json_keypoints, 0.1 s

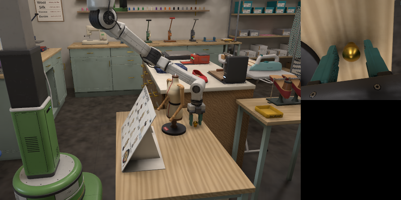R 832 -53 25, 0 0 -100, 100 -2 0, 45. Base. Camera 388 -1273 654, 13 93 -35, 99 -14 -1
{"arm": {"points": [831.7, -52.6, 145.2, 799.7, -52.1, 25.1, 864.3, -53.1, 25.3]}, "base": [0.0, 0.0, 0.000]}

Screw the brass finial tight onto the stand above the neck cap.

{"arm": {"points": [831.9, -52.5, 145.8, 819.9, -52.4, 25.8, 844.5, -52.8, 25.8]}, "base": [0.0, -0.1, 0.000]}
